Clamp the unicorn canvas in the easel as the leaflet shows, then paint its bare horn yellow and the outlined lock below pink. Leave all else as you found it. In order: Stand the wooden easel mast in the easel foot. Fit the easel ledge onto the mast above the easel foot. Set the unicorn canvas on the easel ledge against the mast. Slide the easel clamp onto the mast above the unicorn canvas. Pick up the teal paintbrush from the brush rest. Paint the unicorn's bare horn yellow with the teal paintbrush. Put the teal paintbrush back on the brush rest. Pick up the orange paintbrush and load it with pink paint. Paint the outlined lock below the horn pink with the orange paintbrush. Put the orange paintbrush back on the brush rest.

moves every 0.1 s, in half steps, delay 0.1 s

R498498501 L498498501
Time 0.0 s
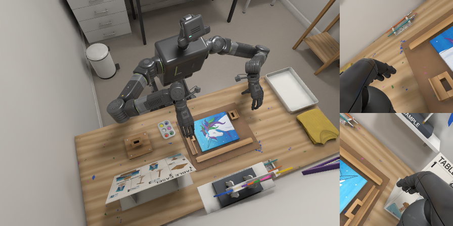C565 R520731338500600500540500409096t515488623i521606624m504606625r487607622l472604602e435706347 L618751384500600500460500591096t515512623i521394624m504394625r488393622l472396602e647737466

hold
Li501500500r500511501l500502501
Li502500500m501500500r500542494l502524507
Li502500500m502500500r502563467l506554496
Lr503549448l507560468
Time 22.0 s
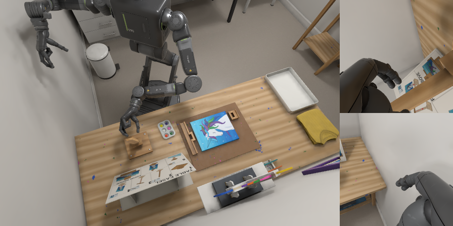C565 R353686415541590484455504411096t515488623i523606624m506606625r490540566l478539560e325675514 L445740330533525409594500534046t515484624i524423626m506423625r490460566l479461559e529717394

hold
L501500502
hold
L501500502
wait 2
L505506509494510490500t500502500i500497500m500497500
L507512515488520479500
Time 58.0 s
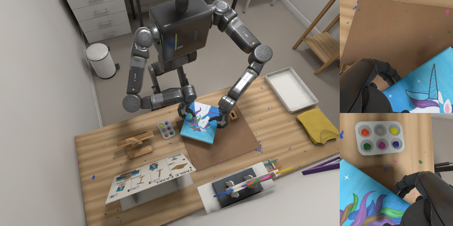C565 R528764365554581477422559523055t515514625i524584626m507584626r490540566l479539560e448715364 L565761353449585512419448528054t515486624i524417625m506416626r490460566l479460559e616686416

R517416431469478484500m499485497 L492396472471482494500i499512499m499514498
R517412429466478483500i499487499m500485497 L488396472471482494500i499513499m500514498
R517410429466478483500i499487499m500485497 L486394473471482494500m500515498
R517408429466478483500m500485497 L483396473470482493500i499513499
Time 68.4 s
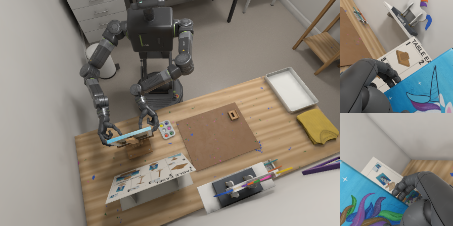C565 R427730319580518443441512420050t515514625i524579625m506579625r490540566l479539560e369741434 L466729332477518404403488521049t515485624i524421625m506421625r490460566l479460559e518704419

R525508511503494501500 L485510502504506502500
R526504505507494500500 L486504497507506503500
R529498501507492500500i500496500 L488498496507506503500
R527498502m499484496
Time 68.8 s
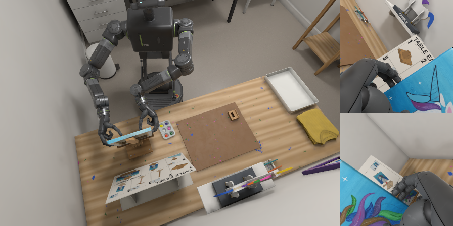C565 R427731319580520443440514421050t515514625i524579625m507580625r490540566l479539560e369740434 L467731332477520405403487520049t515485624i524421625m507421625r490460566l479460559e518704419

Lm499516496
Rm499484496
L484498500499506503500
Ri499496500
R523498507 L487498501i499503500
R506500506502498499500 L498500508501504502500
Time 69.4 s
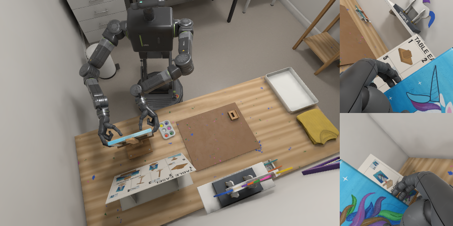C565 R427731318580521444441514420050t515514625i524579625m506580625r490540566l479539560e370739433 L467731332477521405403486520049t515485624i524421625m506421625r490460566l479460559e518704419

R486502504 L511500514501502502500
R471502518501498502500 L515492528501500502500m499514497
R464500533499496505500t500499500i500502500m500493498 L509478541i500499500
R470502555497494511500t500498500i501505501m500506502 L500458549i501497500m500501500
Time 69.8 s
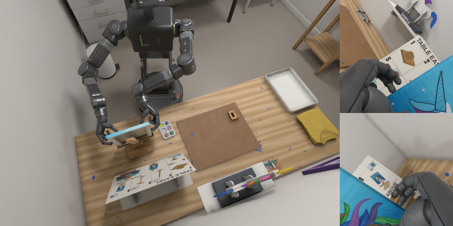C565 R423732320580522445441514420041t515514625i523576625m506565622r490540566l479539560e367739434 L468731335477522405403486520041t515485624i523424625m506435622r490460566l479460559e521704419

R479508569498490515500t500501500i501503500m500511503 L494446548m501489503e506448510
R495520580496484521500t500496500i500506500m500516503 L491434538m501486503e498442513
R510530585498482527500t500501500i500500499m500508502 L493428527503500501500m500489502e498448513
R526538589500480531500t500495500i500505500m500509501 L499434514
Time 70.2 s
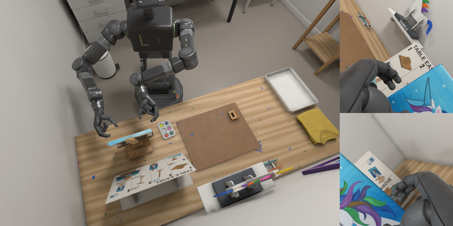C565 R419735334581531450446505416053t515512625i524581625m506579625r490540566l479539560e356738444 L467719344477521405403485520048t515485624i524421625m506424625r490460566l479460559e523694420

R538536589501478532500t500499500i500501500m500502500 L507436503504500502500m500498500
R547536586504478533500t500494500i500506501m500507500 L512446497504502502500
R554532582504480533500t500498500i500501500m500501500 L515450493504502502500
R562528575506482534500t500494500i500506500m500506500 L516456492505502504500
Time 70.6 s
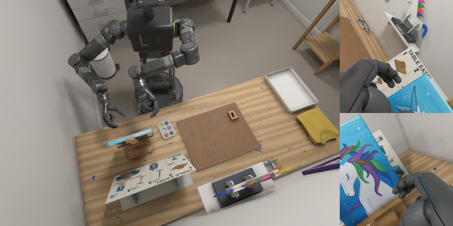C565 R426744352578549462459495409062t515509625i524586626m506585626r490540566l479539560e349737451 L468708344476524406404484521049t515485624i524421625m506421625r490460566l479460559e525687422

R565528568509482534500t500497500i500503500m500503500e507484484 L516462492508500505500
R569524556509484534500t500492500i500508500m500508500e518484468 L515468491508500505500
R572524550509484534500t500497500i500502500m500503500 L515472491508500505500
R578522539510486536500t500493500i500506500m500507500 L513476490508502505500
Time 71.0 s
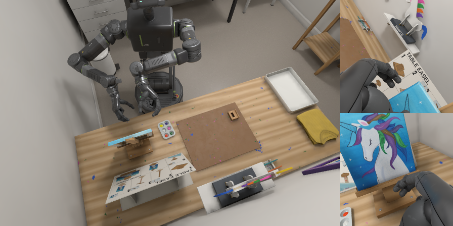C565 R439751365568569473471492405074t515502625i524592626m506592626r490540566l479539560e350735449 L470701342475528407404480520049t515486624i524421625m506421625r490460566l479460559e527684424

R579518529510488536500t500496500i500503500m500503500 L511476491508502505500
R582518520510488536500t500495500i500505500m500504500 L508480493508502505500
R584518512512488535500 L506484494508500505500
R584516500512490535500 L503486493508500505500
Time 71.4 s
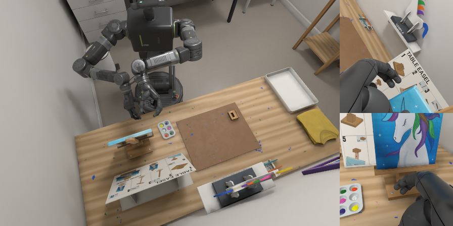C565 R454756371550585484482493402085t515497625i524597626m506596626r490540566l479539560e361733437 L472697340473532409405475520049t515486624i524421625m506421625r490460566l479460559e528682424

R586514492510492536500 L499488494508500505500
R590514483508492537500 L497490495508502505500
R592514474508492537500 L495492496508502505500
R595514463508492537500 L493492497508500505500
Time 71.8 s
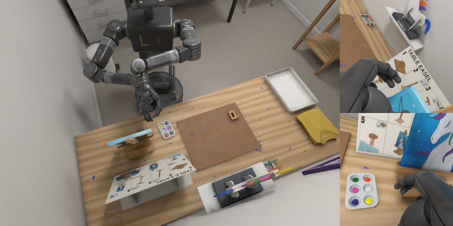C565 R471760369528596494489496401087t515496625i524598626m506597626r490540566l479539560e382728423 L471696338471537412406471519049t515486624i524421625m506421625r490460566l479460559e527682424

R592512458507492535500 L492494498508500505500
R564506471505494523500
L497496502
L498496504500500500500
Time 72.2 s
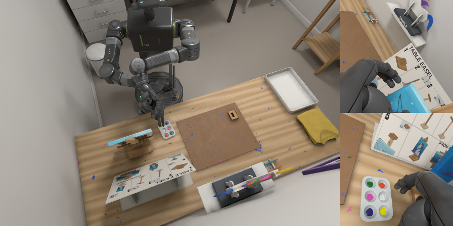C565 R486763362508600500495500400087t515496625i524598626m506597626r490540566l479539560e408722417 L470695338470539413407468517049t515486624i524421625m506421625r490460566l479460559e524682424

hold
R498498501500500500500 L499498503
hold
hold
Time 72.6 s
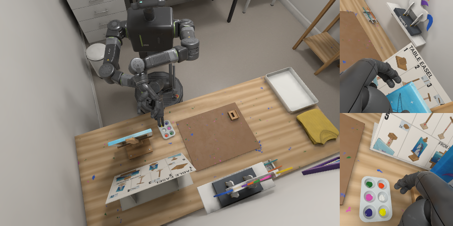C565 R485762362508600499495500400087t515496625i524598626m506597626r490540566l479539560e409722417 L470695338470540413407468518049t515486624i524421625m506421625r490460566l479460559e524682424

hold
hold
L499496505
hold
hold
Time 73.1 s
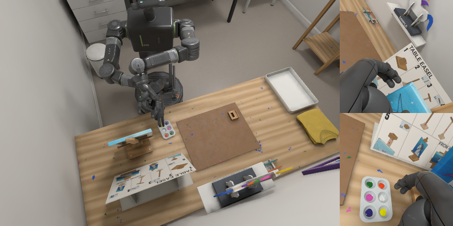C565 R485762362508600499495500400087t515496625i524598626m506597626r490540566l479539560e409721417 L470695338470540413407468517049t515486624i524421625m506421625r490460566l479460559e524682424

hold
B500502502
B502510507
B505522516
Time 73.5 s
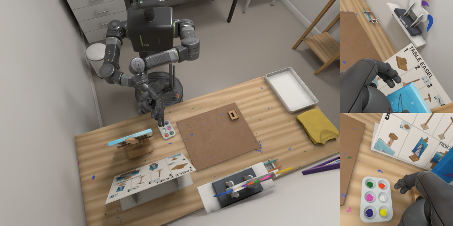C565 R486762362508600499495500400087t515496625i524598626m506597626r490540566l479539560e409721417 L470695338470540413407468517049t515486624i524421625m506421625r490460566l479460559e525681425

B508535525
B509547533
B511556538
B512562543
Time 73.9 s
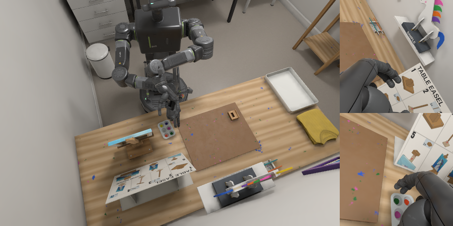C565 R513763361508600500503500400087t515496625i524598626m506597626r490540566l479539560e429722411 L499695336477540411406468510049t515486624i524421625m506421625r490460566l479460559e544682426

B512566546
B512566547
B512564546
B511559543
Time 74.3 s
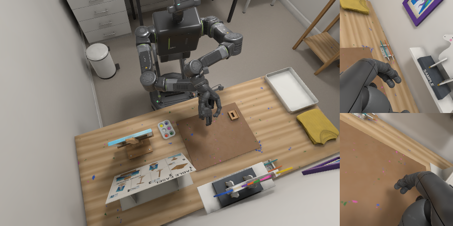C565 R560763365508600501516500401087t515496625i524598626m506597626r490540566l479539560e468721403 L549695338489540409405468498049t515486624i524421625m506421625r490460566l479460559e580681432

L497498502 B510553537
B508543530
B506532523
B504519514
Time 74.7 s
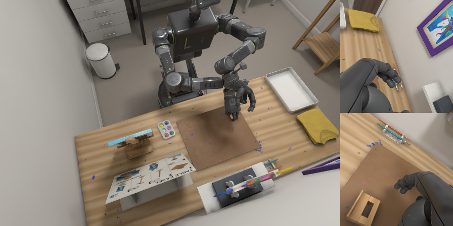C565 R595763372507600502526500403087t515496625i524598626m506597626r490540566l479539560e502721400 L588695344498539408406468488049t515486624i524421625m506421625r490460566l479460559e610681442

hold
hold
hold
hold
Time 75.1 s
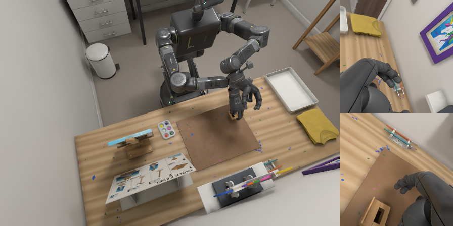C565 R599762373508600502527500404087t515496625i524598626m506597626r490540566l479539560e509721400 L592695345500540408406468487050t515486624i524421625m506421625r490460566l479460559e616681444

hold
hold
hold
hold
